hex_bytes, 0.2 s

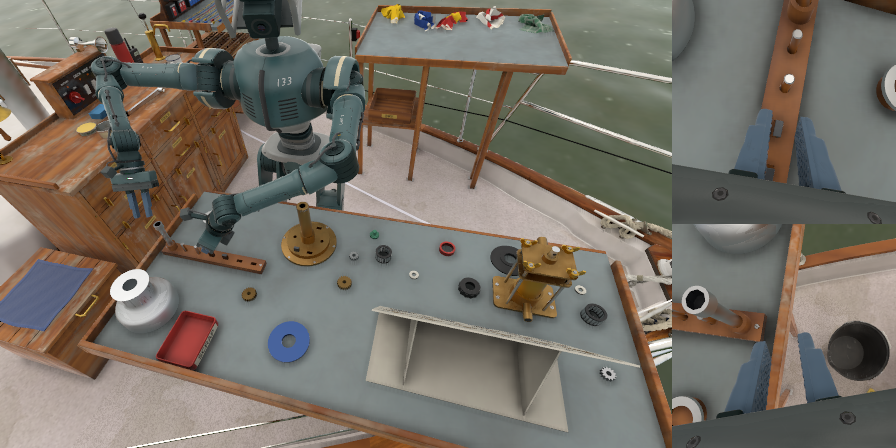R -612 713 704, 4 83 -55, -100 0 -8, 25. L -411 768 618, -53 83 15, 26 -1 97, 22. Base. Camera 1724, -4 75 66, 100 5 0

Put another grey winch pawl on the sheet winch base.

800800800800800800C577B27F289E8088007F3CD4800800800
